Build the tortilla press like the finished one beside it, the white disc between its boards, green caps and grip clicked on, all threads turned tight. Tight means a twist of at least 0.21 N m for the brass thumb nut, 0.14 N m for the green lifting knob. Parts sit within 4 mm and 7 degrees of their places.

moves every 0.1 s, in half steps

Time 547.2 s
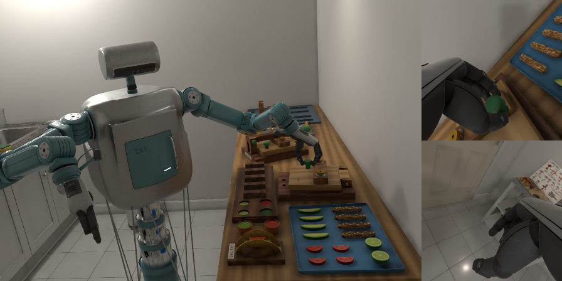C518 R417614446515599507536501407029t515517624i515577625m506543574e340588500 L578645589499600500402499520025t515475624i523435625m506434625e529621658

L465530536500436500500
L467532535501440502500
L472536532501448502500
L483538520501468502500
L492536507501486502500
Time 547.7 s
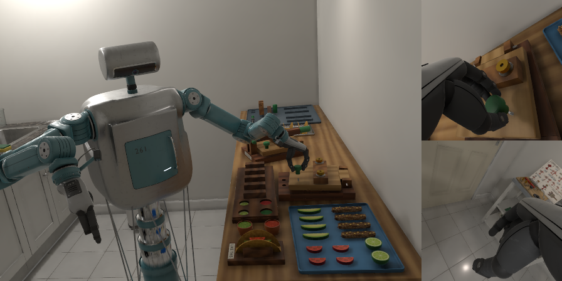C518 R417614446515599507536501407029t515517624i515577625m506543574e340588500 L570653597500600499404499472025t515475624i523435625m506434625e524628656

L498524501
hold
hold
hold
L503500497503502497500
L506502498505500496500
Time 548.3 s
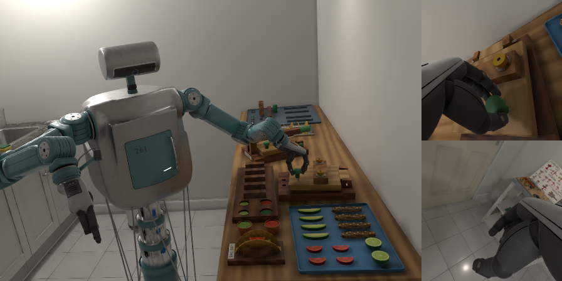C518 R417614446515599507536501407029t515517624i515577625m506543574e340588500 L570657597500600501404500471025t515475624i523435625m506434625e523629656

L504500499503500497500
L500502500
L500506500
L500510500
L500514500
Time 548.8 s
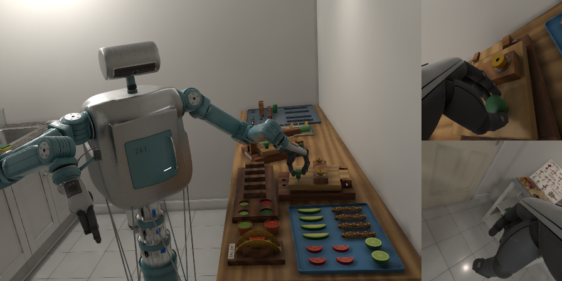C518 R417614446515599507536501407029t515517624i515577625m506543574e340588500 L571658597501600502404502471025t515475624i523435625m506434625e523630656

L500514500
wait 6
L501502502
hold
hold
L500502500500546500500
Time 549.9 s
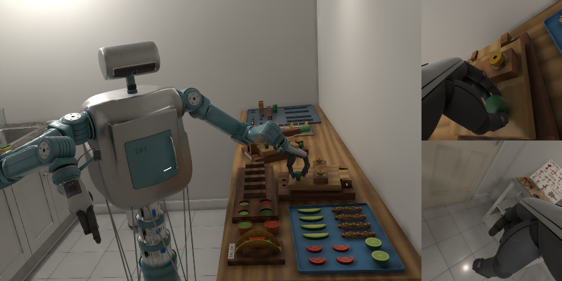C518 R417614446515599507536501407029t515517624i515577625m506543574e340588500 L571660597501600502404501471025t515475624i523435625m506435625e523630656

L502502499500594500500
L500502500500614500500
L499502498500616500500
L499502496500612500500
L497502497498606501500
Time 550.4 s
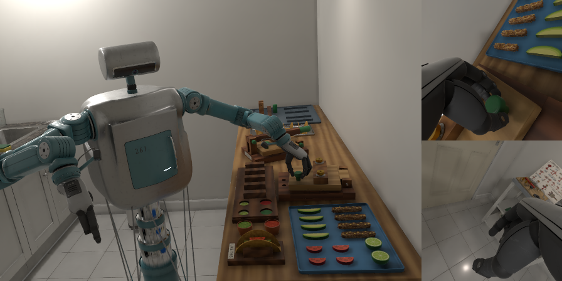C518 R417614446515599507536501407029t515517624i515577625m506543574e340588500 L570660597502600502420500561025t516475624i523435625m506435624e523613679

L499502498498598501500
L500502497497588500500
L500502497497584500500
L502502499499586498500
L500502500500590500500t499488498m501505499
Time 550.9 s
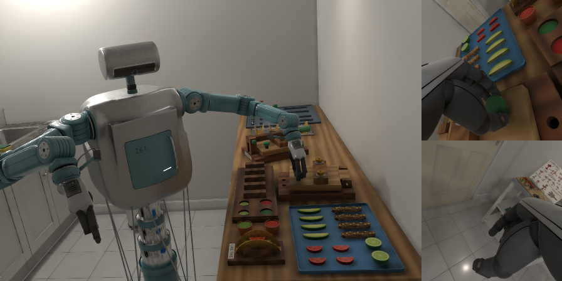C518 R417614446515599507536501407029t515517624i515577625m506543574e340588500 L570660597502600500490500600025t516475624i523435625m506435624e528603678

L499502498498598501500
L499502498498608501500
L497502497498614501500
L497504497500614500500
L497502497500596500500
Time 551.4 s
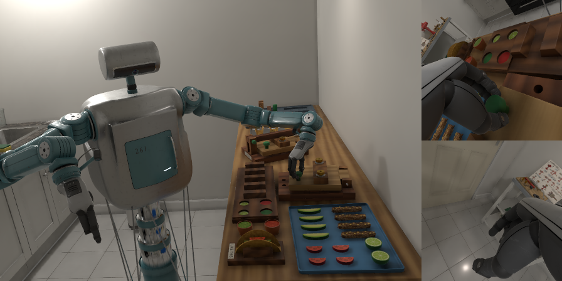C518 R417614446515599507536501407029t515517624i515577625m506543574e340588500 L570660597500600498576501565025t515475624i524435625m507435625e535611653

L497500497500554500500
L497502497501520502500
L497502500
hold
L499502498500500500500t500493499i500502500m500504499
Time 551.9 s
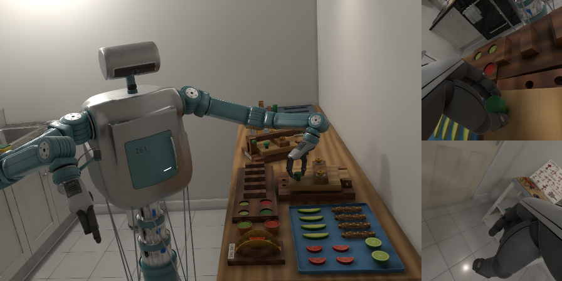C518 R417614446515599507536501407029t515517624i515577625m506543574e340588500 L570660597499600498589501545026t514476624i524436625m507435625e537610645

Lt500499500i500501500m500501500
Lt500501500i500499500m500499500
L499502498t500501500i500498500m500498500
Lt500502500i500497500m500497500
Lt500502500i500497500m500497500
Lt500503500i500497500m500497500
hold
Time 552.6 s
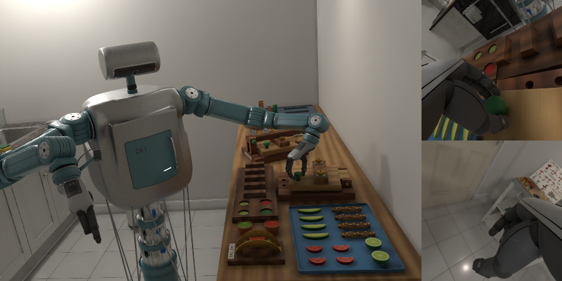C518 R417614446515599507536501407029t515517624i515577625m506543574e340588500 L569660597499600498589501545034t514480625i524432625m507430625e537611645

Lt500501500i500497500m500498500
Lt501499500m500498500
L502500499500482500500i500498500
L503500497500438500500i500498500e490502570
L504500499500402500500
L503498500500386500500
